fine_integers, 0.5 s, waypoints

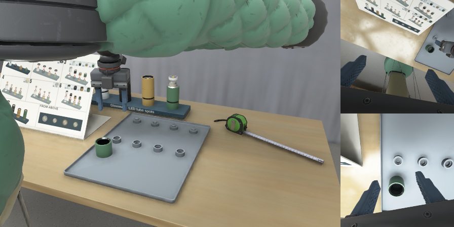R 647 -85 137, 1 1 -100, 11 -99 0, 67. L 618 175 481, 0 0 -100, 0 -100 0, 110. Camera -150 -400 511, 89 14 -43, 16 -99 1
64659,-8517,13745,-31321,-1732,-169,6653,61772,17454,48124,-31412,-17,35,11000

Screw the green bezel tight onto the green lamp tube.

57516,-7418,9019,-30446,-7743,-28,6653,61830,17476,48138,-31418,-12,37,11000
